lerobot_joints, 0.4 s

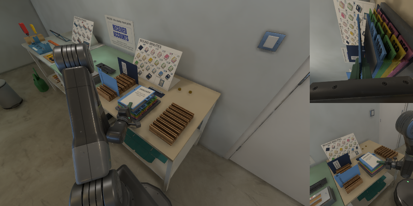R joints 27 63 120 27 -89 -95, 402 -352 871, 59 -81 -6, -12 -2 -99, 3. Torso joints 419. Base. Head -44 45. Camera -110 -58 1463, 50 -49 -71, -70 -72 0
{"j1.pos": 26.8, "j2.pos": 62.5, "j3.pos": 119.7, "j4.pos": 27.1, "j5.pos": -88.8, "j6.pos": -95.1, "grip.pos": 3, "t1.pos": 418.6, "forward.pos": 0.0, "left.pos": 0.0, "turn_left.pos": 0.0, "pan.pos": -44.3, "tilt.pos": 45.1}

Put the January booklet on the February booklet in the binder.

{"j1.pos": 26.8, "j2.pos": 63.2, "j3.pos": 119.5, "j4.pos": 27.1, "j5.pos": -89.1, "j6.pos": -94.9, "grip.pos": 17, "t1.pos": 418.7, "forward.pos": 0.0, "left.pos": 0.0, "turn_left.pos": 0.0, "pan.pos": -44.2, "tilt.pos": 45.1}
